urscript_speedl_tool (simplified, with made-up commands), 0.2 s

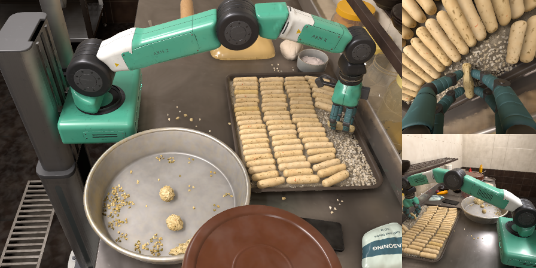R 414 743 807, 11 99 -6, 50 0 86, 12, tips 18 -17 147, 18 11 149, -18 17 147, -18 -17 147. Camera 784, 1 70 72, 100 -1 0

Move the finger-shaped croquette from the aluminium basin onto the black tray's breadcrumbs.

speedl(in_tool([0.005, 0.001, 0.043, 0.00, 0.00, -0.03]), a=5)
rq_move(235)
set_thumb([0.000, 0.000, 0.000])
set_index([0.000, 0.000, 0.000])
set_middle([0.000, 0.000, 0.000])
set_ring([0.000, 0.000, 0.000])
